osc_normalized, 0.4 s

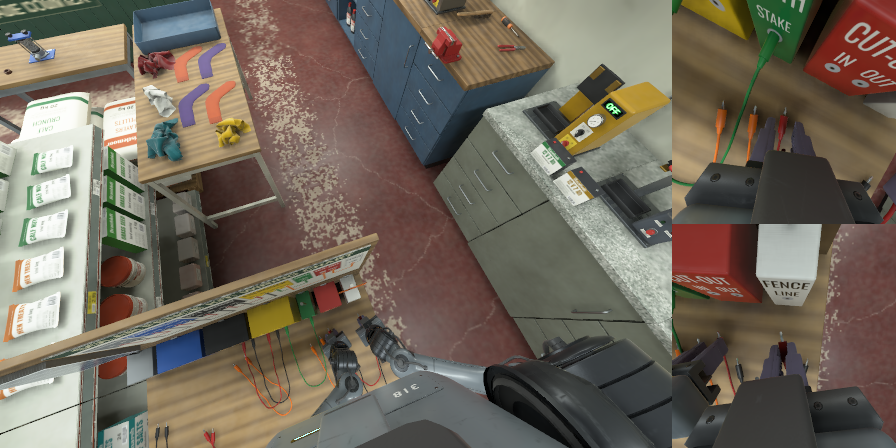R 143 -106 86, 35 9 -93, 26 -97 0, 11. L 131 28 39, 35 10 -93, 29 -96 0, 26. Base. Camera 213 -19 1061, 34 -12 -93, -33 -94 0

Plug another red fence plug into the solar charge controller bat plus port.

[0.000, 0.000, 0.000, 0.000, 0.000, 0.000, 1.00, 0.003, -0.001, -0.132, 0.000, 0.000, 0.000, 0.45, 0.000, 0.000, 0.000]
